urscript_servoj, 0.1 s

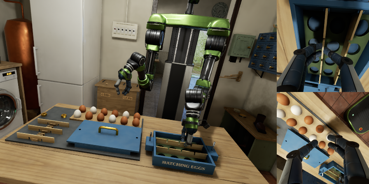R joints 5 1 137 -22 -93 -161, 467 -304 180, 11 -8 -99, -82 56 -14, 25, tips 0 -22 145, 12 20 146, -12 20 146. L joints -12 23 85 -13 -77 -157, 634 119 52, -11 -2 -99, 98 19 -11, 0, tips 0 8 145, 12 -8 146, -12 -7 146. Torso joints 599. Base. Camera 1325 28 501, -92 -24 -32, -29 95 12
servoj([0.0834, 0.0114, 2.3835, -0.3760, -1.6198, -2.8019]) # right
rq_move(204) # right
set_thumb([0.000, -0.022, 0.145]) # right
set_index([0.012, 0.020, 0.146]) # right
set_middle([-0.012, 0.020, 0.146]) # right
servoj([-0.2151, 0.4073, 1.4833, -0.2275, -1.3484, -2.7456]) # left
rq_move(255) # left
set_thumb([0.000, 0.008, 0.145]) # left
set_index([0.012, -0.008, 0.146]) # left
set_middle([-0.012, -0.007, 0.146]) # left
set_torso([0.599])
set_base([0.000, 0.000, 0.0000])

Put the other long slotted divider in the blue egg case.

set_index([0.012, 0.021, 0.146]) # right
set_middle([-0.012, 0.021, 0.146]) # right
servoj([-0.2088, 0.4024, 1.4821, -0.2153, -1.3351, -2.7453]) # left
set_thumb([0.000, -0.005, 0.139]) # left
set_index([0.012, 0.003, 0.141]) # left
set_middle([-0.012, 0.005, 0.140]) # left
set_base([0.000, 0.000, 0.0003])
